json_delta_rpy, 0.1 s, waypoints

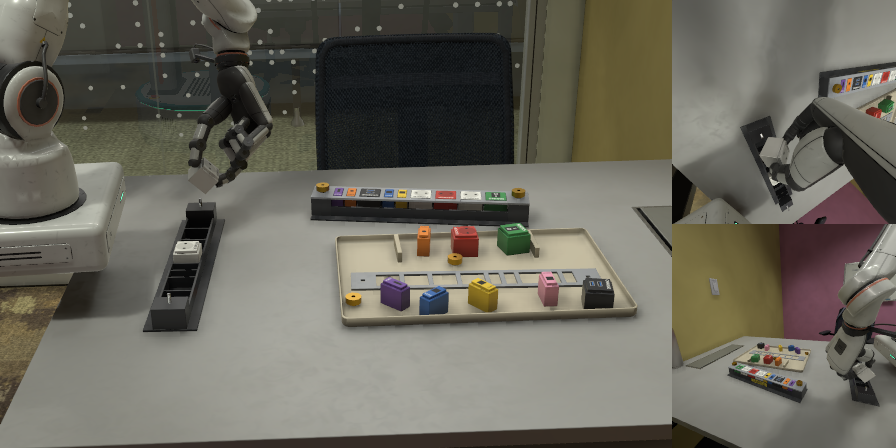R 335 233 118, -53 -62 -59, 69 9 -72, 22, tips 21 36 176, 21 95 178, 10 64 89, -14 61 79, -31 59 72. Base. Camera 420 -1419 741, 8 91 -41, 99 -10 -2

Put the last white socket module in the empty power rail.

{"arm": {"position": {"x": -29.5, "y": -31.6, "z": -0.3}, "rotation": {"roll": -7.4, "pitch": -11.1, "yaw": -2.8}, "grip": 0.06, "thumb": {"thumb_x": 1.2, "thumb_y": 16.7, "thumb_z": -3.9}, "index": {"index_x": 2.7, "index_y": -16.0, "index_z": -3.8}, "middle": {"middle_x": 0.0, "middle_y": 0.0, "middle_z": -0.1}, "ring": {"ring_x": -0.2, "ring_y": 0.4, "ring_z": -0.4}, "little": {"little_x": 0.6, "little_y": -0.1, "little_z": 0.1}}, "base": {"forward": 0.1, "left": 0.3, "turn_left": 0.0}}
